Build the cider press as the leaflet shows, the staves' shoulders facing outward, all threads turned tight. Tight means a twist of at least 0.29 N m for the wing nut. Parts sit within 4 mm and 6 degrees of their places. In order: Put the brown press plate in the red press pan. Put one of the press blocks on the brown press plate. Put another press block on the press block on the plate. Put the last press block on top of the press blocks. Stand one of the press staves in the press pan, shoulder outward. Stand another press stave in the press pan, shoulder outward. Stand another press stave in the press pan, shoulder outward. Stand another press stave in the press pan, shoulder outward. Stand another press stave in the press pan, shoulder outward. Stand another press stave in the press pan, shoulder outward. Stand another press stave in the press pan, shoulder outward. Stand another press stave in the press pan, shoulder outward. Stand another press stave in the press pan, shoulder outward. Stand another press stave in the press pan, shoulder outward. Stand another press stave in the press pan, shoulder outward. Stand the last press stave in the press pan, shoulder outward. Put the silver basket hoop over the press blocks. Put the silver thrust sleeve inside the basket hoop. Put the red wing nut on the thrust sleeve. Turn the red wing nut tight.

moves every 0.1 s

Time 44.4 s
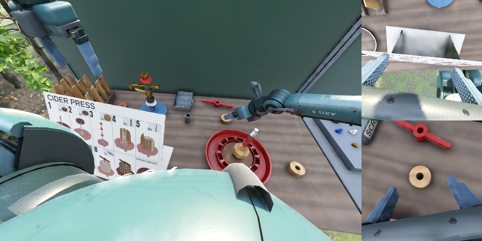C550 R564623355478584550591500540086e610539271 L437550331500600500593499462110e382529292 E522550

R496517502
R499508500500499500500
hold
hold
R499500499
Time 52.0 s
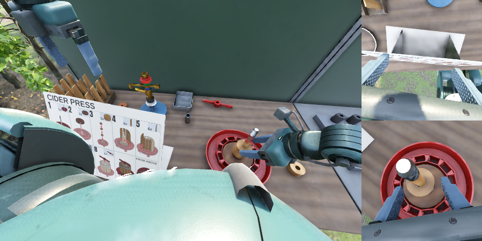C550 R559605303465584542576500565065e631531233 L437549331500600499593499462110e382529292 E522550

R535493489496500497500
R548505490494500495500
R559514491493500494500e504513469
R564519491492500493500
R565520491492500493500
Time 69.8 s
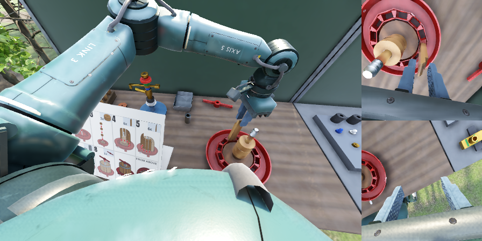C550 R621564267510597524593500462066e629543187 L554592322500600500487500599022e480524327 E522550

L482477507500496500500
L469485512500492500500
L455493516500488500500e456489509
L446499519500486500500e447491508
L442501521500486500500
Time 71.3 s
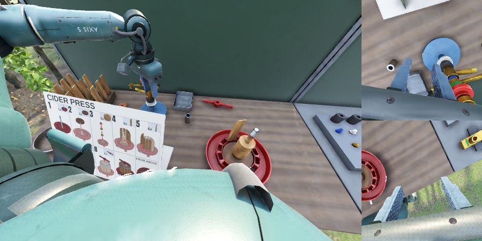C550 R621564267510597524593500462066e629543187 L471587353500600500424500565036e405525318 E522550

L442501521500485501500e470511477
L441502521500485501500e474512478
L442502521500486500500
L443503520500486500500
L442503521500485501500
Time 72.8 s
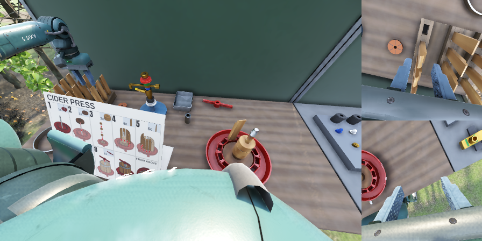C550 R621564267510597524593500462066e629543187 L397595381500600499400500506036e390535306 E522550

hold
hold
hold
L501506500
L501512500
L500517500
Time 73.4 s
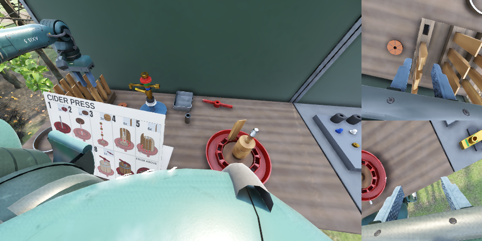C550 R621564267510597524593500462066e629543187 L398598381500600500400500506036e390535306 E522550

L500519501500500500484
L500517500
L501511500500500500469
L500505500
hold
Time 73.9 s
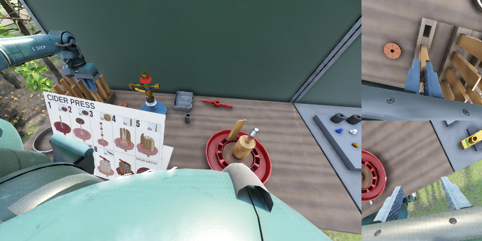C550 R621564267510597524593500462066e629543187 L398605381500600500400500506007e391537307 E522550

hold
L500500500
L500495500
L500488500
L500478500
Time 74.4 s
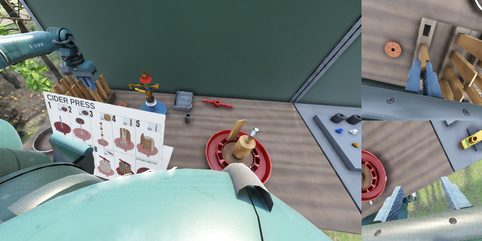C550 R621564267510597524593500462066e629543187 L398601381500600500400500506007e390536307 E522550

L501469500
L507464498500502500500
L515463495500504500500
L527461491500508500500
L538461487500512500500
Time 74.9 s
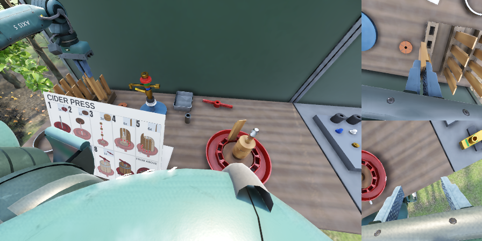C550 R621564267510597524593500462066e629543187 L407581378500600500401500516007e389533305 E522550

L545461485500515500500
L548461484499516500500e506484504
L548462484499516500500
L549463484500516500500
L551468483500516499500
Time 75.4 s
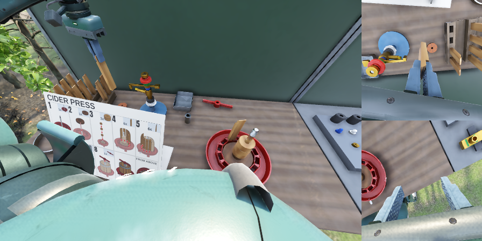C550 R621564267510597524593500462066e629543187 L433561368499600501411499545007e392526307 E522550

L553474483499517499500
L556484482499518500500
L559492480500519500500e520483513
L561497479500520499500e523483514
L561498479500520499500e527483515
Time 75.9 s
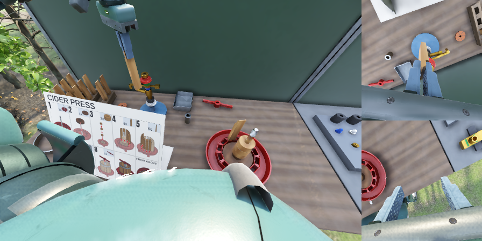C550 R621564267510597524593500462066e629543187 L464554357499600500432499573007e403517314 E522550

L561499480500520499500
L561499480500520499500
L562499479499520500500
L561499480499520500500e544486515
L561499480500520499500e546487512
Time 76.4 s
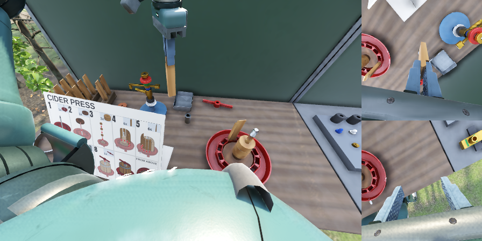C550 R621564267510597524593500462066e629543187 L498554345499600500465500594007e424509323 E522550

L560499480500520499500e548490510
L560498480500520499500
L561498479500520499500
L560499479500519500500
L560499480500519500500
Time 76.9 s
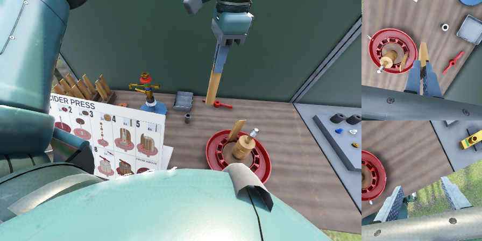C550 R621564267510597524593500462066e629543187 L531553334499600500502500600007e453506326 E522550

L561498480500520499500
L561499480500520499500
L556504481501518500500e555504483
L548511483501516500500e547507482
L534527488500512499500
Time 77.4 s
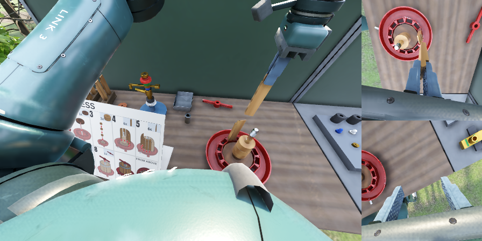C550 R621564267510597524593500462066e629543187 L561556323499600500535500594007e484508319 E522550

L518542494500506499500
L507553498
L501557498501501500500
L499550498
L499539498
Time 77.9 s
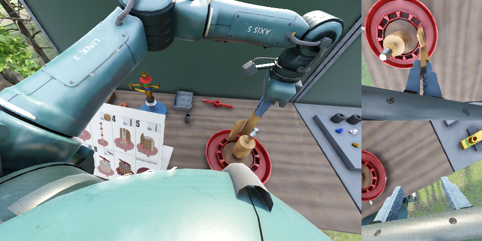C550 R621564267510597524593500462066e629543187 L564584321500600501539500592007e489521322 E522550

L499525499
L499513500
L499505500
hold
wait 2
L500500500
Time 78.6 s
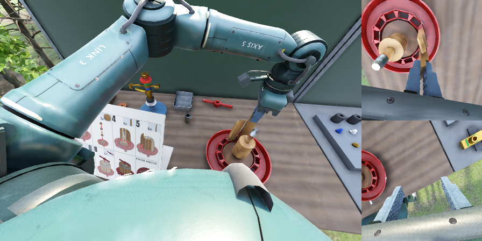C550 R621564267510597524593500462066e629543187 L563589321500600501539500592007e489524323 E522550

L500501501
L500503501
L501504500
L501504500
L500505500
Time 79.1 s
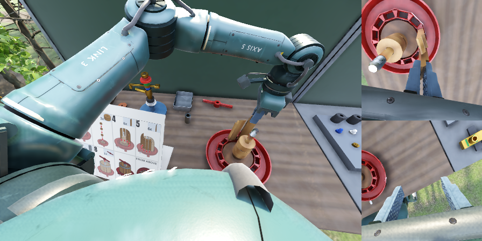C550 R621564267510597524593500462066e629543187 L564591321500600501539500592007e489525323 E522550

L499506500
L500506500
L500506500
L500506499
L500505500
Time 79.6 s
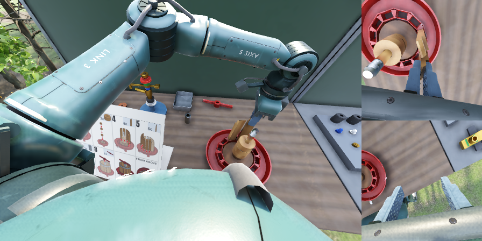C550 R621564267510597524593500462066e629543187 L563594321500600501539499592007e489527323 E522550

L500505500
L500506500
L500505500
L500504500500500500515
L500503500
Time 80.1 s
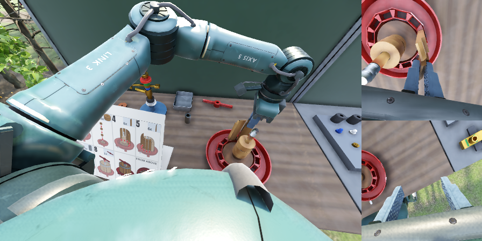C550 R621564267510597524593500462066e629543187 L563597321500600501539500592015e490528324 E522550

hold
hold
hold
hold
hold
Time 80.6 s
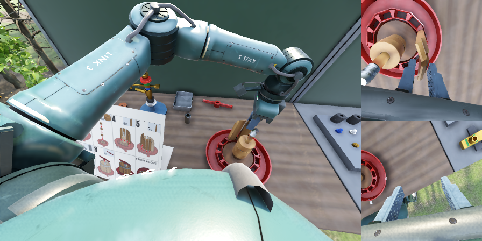C550 R621564267510597524593500462066e629543187 L563597321500600501539500592022e490528324 E522550

hold
hold
hold
hold
L500499500
